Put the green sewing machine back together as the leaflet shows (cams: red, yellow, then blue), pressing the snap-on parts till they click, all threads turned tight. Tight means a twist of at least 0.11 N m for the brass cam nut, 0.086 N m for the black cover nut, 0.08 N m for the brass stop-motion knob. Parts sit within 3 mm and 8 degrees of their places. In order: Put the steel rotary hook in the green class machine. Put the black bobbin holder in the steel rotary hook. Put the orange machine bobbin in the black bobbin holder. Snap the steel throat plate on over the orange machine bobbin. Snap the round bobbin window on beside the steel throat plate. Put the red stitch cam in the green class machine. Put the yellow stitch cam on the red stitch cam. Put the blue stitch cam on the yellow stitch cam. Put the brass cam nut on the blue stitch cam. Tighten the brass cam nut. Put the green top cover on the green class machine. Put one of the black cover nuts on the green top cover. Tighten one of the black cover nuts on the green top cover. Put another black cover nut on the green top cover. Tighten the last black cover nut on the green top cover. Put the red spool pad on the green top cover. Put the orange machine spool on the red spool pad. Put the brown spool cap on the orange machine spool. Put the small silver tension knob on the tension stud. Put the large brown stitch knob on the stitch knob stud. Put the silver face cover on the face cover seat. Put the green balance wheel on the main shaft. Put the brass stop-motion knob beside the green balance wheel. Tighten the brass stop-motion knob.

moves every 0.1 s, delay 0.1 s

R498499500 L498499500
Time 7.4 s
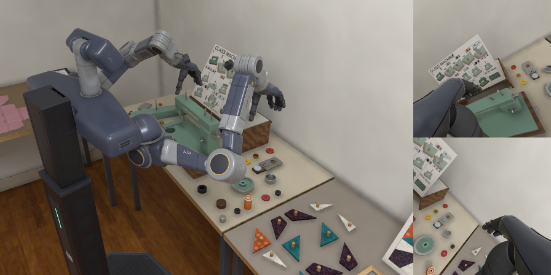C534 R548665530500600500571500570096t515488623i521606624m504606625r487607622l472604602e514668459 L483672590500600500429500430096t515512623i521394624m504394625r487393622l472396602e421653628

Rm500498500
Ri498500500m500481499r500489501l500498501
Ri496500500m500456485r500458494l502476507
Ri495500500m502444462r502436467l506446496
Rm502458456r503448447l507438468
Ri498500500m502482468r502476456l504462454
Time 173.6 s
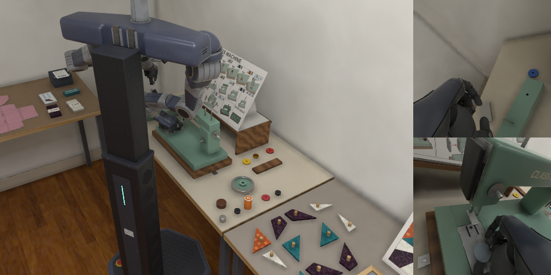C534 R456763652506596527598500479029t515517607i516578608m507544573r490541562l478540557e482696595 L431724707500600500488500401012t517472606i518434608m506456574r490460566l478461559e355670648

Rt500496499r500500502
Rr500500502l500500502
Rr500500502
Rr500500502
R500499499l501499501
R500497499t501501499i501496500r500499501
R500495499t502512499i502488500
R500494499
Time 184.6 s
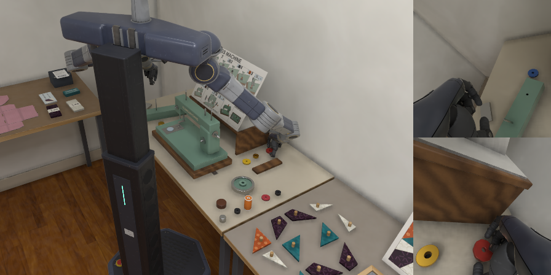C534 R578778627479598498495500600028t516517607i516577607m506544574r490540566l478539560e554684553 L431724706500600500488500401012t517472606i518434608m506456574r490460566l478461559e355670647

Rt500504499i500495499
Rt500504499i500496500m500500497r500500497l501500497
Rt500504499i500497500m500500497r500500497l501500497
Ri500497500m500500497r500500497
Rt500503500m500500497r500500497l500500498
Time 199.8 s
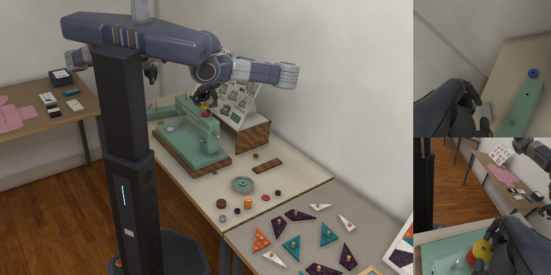C534 R499711617496598479402500522021t516522606i517572607m506544567r490541560l479540554e571647564 L431724706500600500488500401012t517472606i518434608m506456574r490460566l478461559e355670647

hold
hold
R500500500
R500502500
R501504500
R501505499
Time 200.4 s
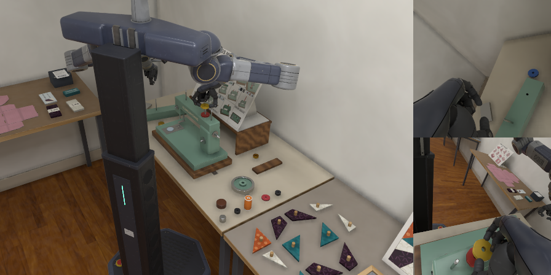C534 R499711617495598480402500522021t516522606i517572607m506544567r490541560l479540554e571647564 L431724706500600500488500401012t517472606i518434608m506456574r490460566l478461559e355670647

R500505499
R500505499
R500504499
hold
hold
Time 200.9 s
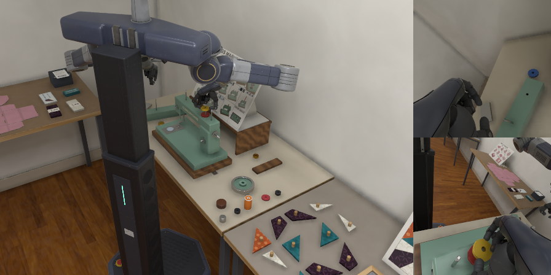C534 R499714617495598479402500522021t517522606i517572607m506544567r490541560l479540554e570649564 L431724706500600500488500401012t517472606i518434608m506456574r490460566l478461559e355670647

hold
R499502499
R499505499
R500508499
R500509499
R500509499
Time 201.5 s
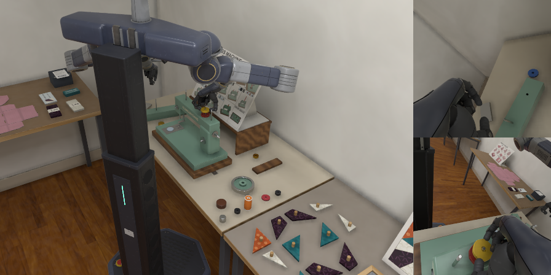C534 R499716617495598480402500522021t517522606i517572607m506544567r490541560l479540554e570651564 L431724706500600500488500401012t517472606i518434608m506456574r490460566l478461559e355670647

R499507499
R499504499
R500502499t499502500i500498499
Rt500501500i500499500
Rt500499500i500501500
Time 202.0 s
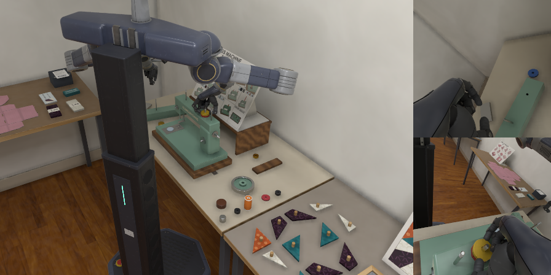C534 R499720617495598480402500522021t516522607i517572607m506544567r490541560l479540554e570653564 L431724706500600500488500401012t517472606i518434608m506456574r490460566l478461559e355670647

Rt500498500i500502500
Rt499496500i500503500
Rt498496501i499504500
Rt499496500i499504500m500499503r500500502l500500502
Rt500498500m500499505
Rm500500505
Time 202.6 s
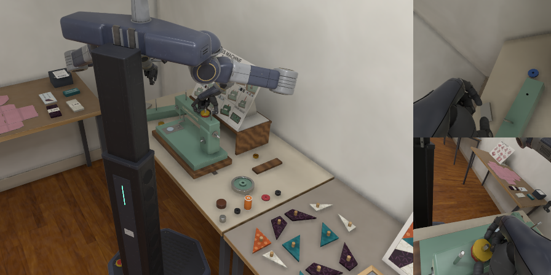C534 R499720617495598480402500522028t515517607i516577608m506544568r490541560l479540555e570653564 L431724706500600500488500401012t517472606i518434608m506456574r490460566l478461559e355670647

Rm500500504r500500502l500500502
hold
Rr500500502l500500502
Rr500500502
hold
Rr500499501l500499501
Rr500499501
R500497499 L503500502500502500500
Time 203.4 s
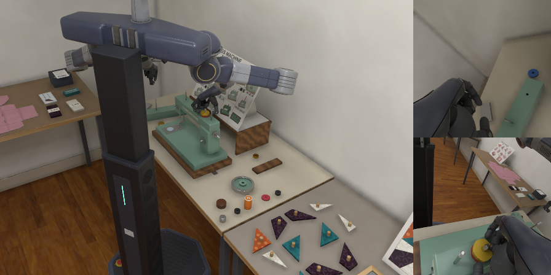C534 R499720617495598480402500522029t516516607i516578608m506543574r490541565l478540559e570653564 L431724706500600500488500401012t517472606i518434608m506456574r490460566l478461559e355670647

R500493499e501494502 L507500506499504499500
R501486498e502491500 L511501510499508498500
R503480497l501500500e503489496 L514502514499511498500
R510477494e503487491 L516502517498514497500
R518476490e504486481 L517502517498516496500
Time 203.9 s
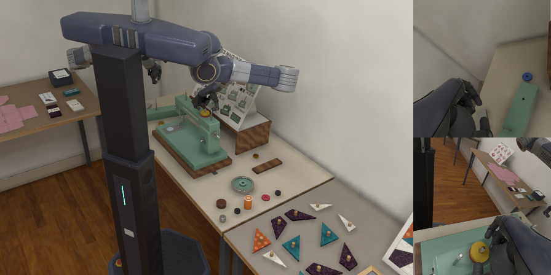C534 R500714617496598480402500522029t516516607i516578608m506543574r490540566l478539559e571649563 L435725711502600498477498403012t517472606i518434608m506456574r490460566l478461559e357668651

R525478485e503487474 L515502514499515496500
R531481482e501489470 L512501511499512497500
R535484481e500489467 L508499507499509498500
R536487481e498490470 L504499504500506498500
R532489482e497492474 L501500501
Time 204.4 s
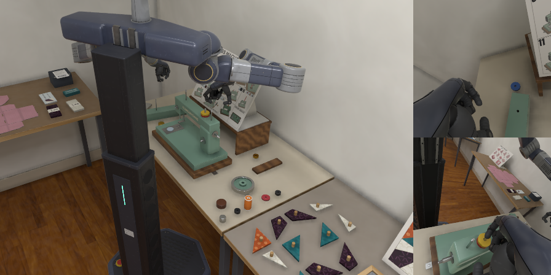C534 R514703610495598480402500522029t516516607i516578608m506543574r490540566l479539559e572642547 L443726718506600493453497412012t517472606i518434608m506456574r490460566l478461559e361663657

R526490485e497493480
R519492490
R512494494
R505497497
hold
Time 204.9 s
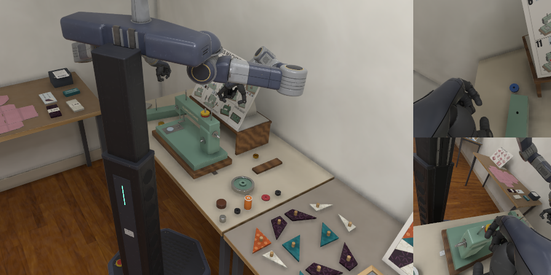C534 R528698603495598480402500522029t516516607i516578608m506543574r490540566l479539559e570638536 L444726719507600494451498413012t517472606i518434608m506456574r490460566l478461559e361663657

R499500499
hold
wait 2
B499503497
B496510489
B493521478
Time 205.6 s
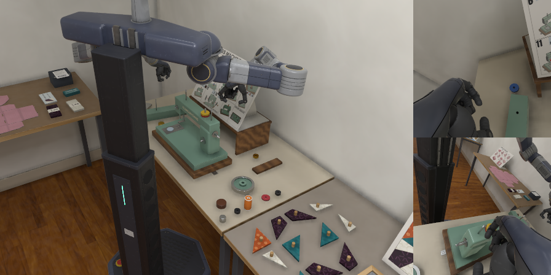C534 R528698602495598480402500522029t516516607i516578608m506543574r490540566l479539559e570638536 L444726719507600494451498413012t517472606i518434608m506456574r490460566l478461559e361663657

B490532468
B487541458
L495500501 B484549450
B483556443
B482560439
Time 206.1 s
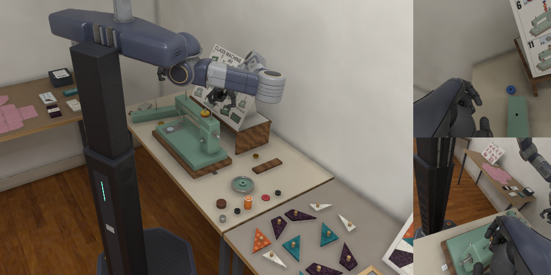C534 R513698594493598481406500535029t516516607i516578608m506543574r490540566l479539559e546638523 L446726721506600493440498420012t517472606i518434608m506456574r490460566l478461559e355663671

B482561437
B482561437
B483559439
B484555443
B485549449
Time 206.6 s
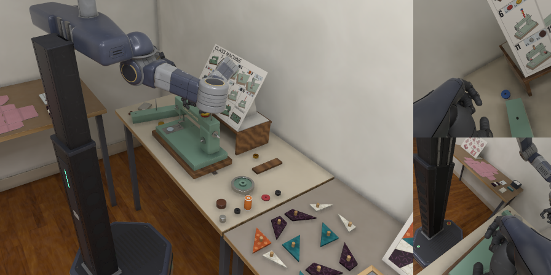C534 R485698584488598483417500556029t516516607i516578608m506543574r490540566l479539559e500638507 L450726724504600492422498437012t517472606i518434608m506456574r490460566l478461559e351663697

B487541458
B490531468
B493520478
B496510489
hold
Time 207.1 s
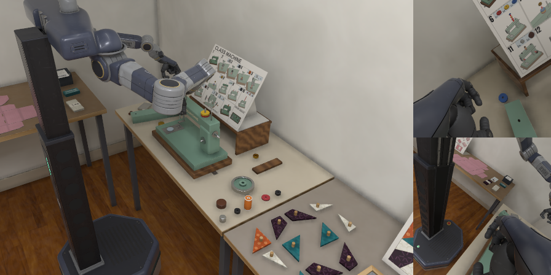C534 R467697583486598485426500568029t516516607i516578608m506543574r490540566l479539559e471638504 L452727726503600491414498449012t517472606i518434608m506456574r490460566l478461559e351663713

hold
hold
hold
hold
hold
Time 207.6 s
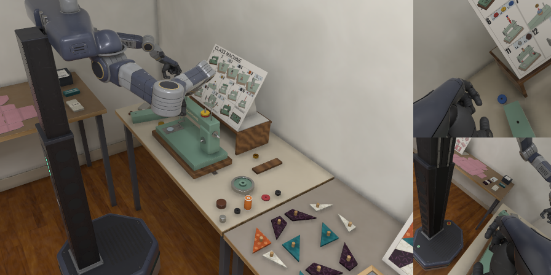C534 R467698582486598485427500568029t516516607i516578608m506543574r490540566l479539559e470638503 L453726725503600491414498450012t517472606i518434608m506456574r490460566l478461559e351663713

hold
hold
hold
R499502499 L499502499
R498507500e501508501 L499507500e501508500
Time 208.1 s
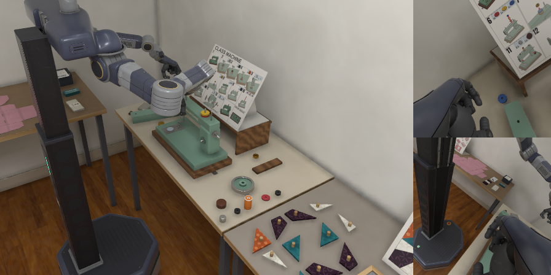C534 R467698582486598485427500568029t516516607i516578608m506543574r490540566l479539559e470639503 L453726725503600491414498449012t517472606i518434608m506456574r490460566l478461559e350663713

R499514500e501515501 L499514500e501515501
R499519499e501521501 L499519499e501520501
R499524499e501524501 L499524499e501523499
R499526499e501524501 L499525500e502524498
R499522500e501522501 L499522499e502521499
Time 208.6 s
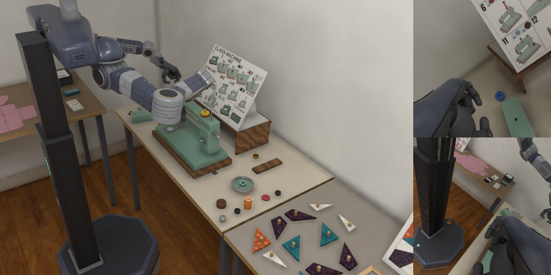C534 R467707582486598485427500568029t516516607i516578608m506543574r490540566l479539559e470647503 L453736725503600491414498449012t517472606i518434608m506456574r490460566l478461559e350672713

R499518500e501519501 L499517499e501518500
R499516499e501517501 L499515499e501517501
R499519499e501519501 L499518500e502520500
R499518499e501519501 L499519500e502520500
R499517500e501519501 L500518499e502519501
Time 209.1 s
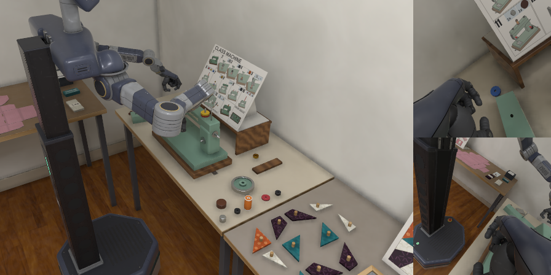C534 R467719582486598485427500568029t516516607i516578608m506543574r490540566l479539559e470660504 L453748725503600491414498449012t517472606i518434608m506456574r490460566l478461559e350685713

R499520500e501521501 L500519499e501520501
R499522499e501522501 L499521499e501522500
R499521499e501521501 L499520500e501521500
R499517499e501519501 L499517500e501519501
R499511500e501515501 L499511500e501514502
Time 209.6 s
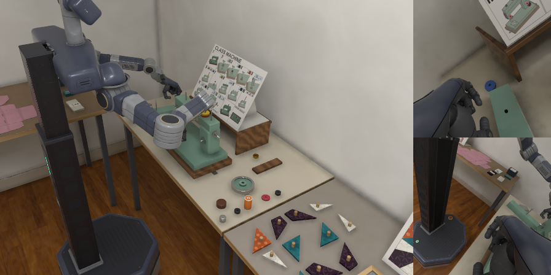C534 R467730582486598485427500568029t516516607i516578608m506543574r490540566l479539559e470670504 L453758725503600491414498450012t517472606i518434608m506456574r490460566l478461559e351694713

L499504499e501507501
hold
R499500499
hold
hold
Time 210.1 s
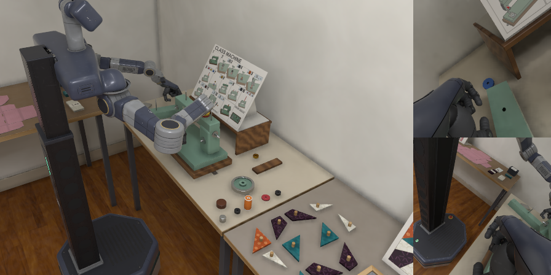C534 R467732582486598485427500568029t516516607i516578608m506543574r490540566l479539559e470673503 L453761725503600491414498449012t517472606i518434608m506456574r490460566l478461559e350698713

L504501502500502500500t499504500i499496500
L509502504499504500500t498512502i498488500
L516502506498507499500
L522503508497510499500t499508500
L527503509497513498500
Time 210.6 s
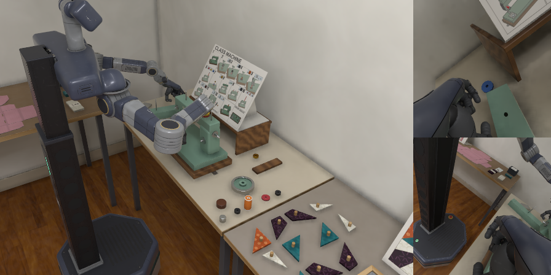C534 R467733582486598485427500568029t516516607i516578608m506543574r490540566l479539559e470673503 L457762727502599489411497455026t516481608i516424608m506456574r490460566l478461559e355698714

L529502509497515498500
L527503507497516498500
L524504505497515497500
L520506504498514497500
L515507503498512498500
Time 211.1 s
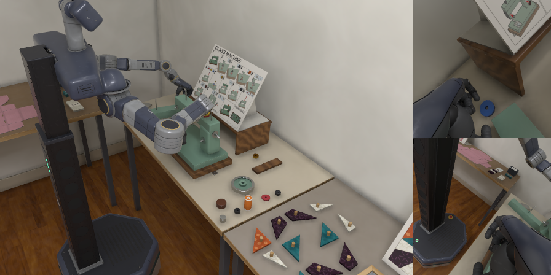C534 R467733582486598485427500568029t516516607i516578608m506543574r490540566l479539559e470673503 L473765731501598481401498484030t516484607i516422608m506456574r490460566l478461559e377701710

L509505501499508499500
L505503501500505499500
L501501501500503499500
hold
hold
